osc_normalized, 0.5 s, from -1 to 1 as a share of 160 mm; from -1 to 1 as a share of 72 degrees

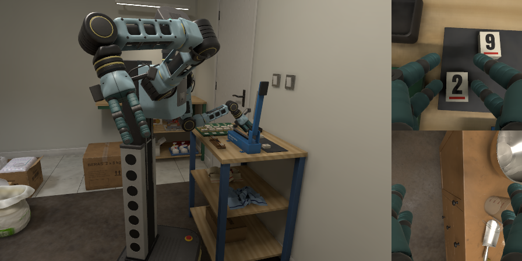R 165 -655 320, 40 -13 -91, 38 -88 30, 112, tips 19 -66 131, 19 66 131, -19 66 131, -19 -66 131. L 470 491 46, 58 30 -76, 46 -89 0, 36, tips 19 26 131, 19 -26 131, -19 -26 131, -19 26 131. Base. Camera 369 -1118 468, -16 95 -27, 99 17 2

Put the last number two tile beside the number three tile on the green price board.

[0.000, 0.000, 0.000, 0.000, 0.000, 0.000, -1.00, 0.000, 0.000, 0.000, 0.000, 0.000, 0.000, 0.000, 0.000, 0.000, 0.000, 0.000, 0.000, -0.004, -0.005, -0.056, 0.000, 0.000, 0.000, 0.35, 0.000, 0.000, 0.000, 0.000, 0.000, 0.000, 0.000, 0.000, 0.000, 0.000, 0.000, 0.000, 0.000, 0.000, 0.000]
